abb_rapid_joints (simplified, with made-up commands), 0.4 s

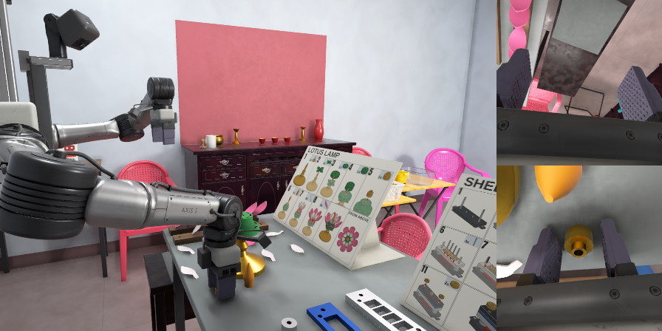R joints 82 88 -101 108 84 -73 -151, 379 -527 796, -1 0 -100, -13 -99 0, 44. L joints 92 10 -64 98 96 -115 89, 448 -18 1077, 0 0 -100, 0 100 0, 94. Torso joints 224. Base. Camera 66 -1083 1178, 56 81 -17, 82 -57 0
T_ROB_R: MoveAbsJ [82.3,88.4,-100.9,108.2,83.9,-72.8,-151.5], v10, fine, tool0;
T_ROB_R: g_MoveTo 44.1;
T_ROB_L: MoveAbsJ [91.8,10.4,-64.4,97.8,95.7,-115.4,89.1], v10, fine, tool0;
T_ROB_L: g_MoveTo 94.0;
Set_torso [224.2];
Set_base [0.0,0.0,0.0];

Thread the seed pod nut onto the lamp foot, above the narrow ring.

T_ROB_R: MoveAbsJ [82.3,88.3,-100.9,108.2,83.8,-72.7,-151.5], v10, fine, tool0;
T_ROB_R: g_MoveTo 4.1;
Set_base [0.0,-0.1,0.0];
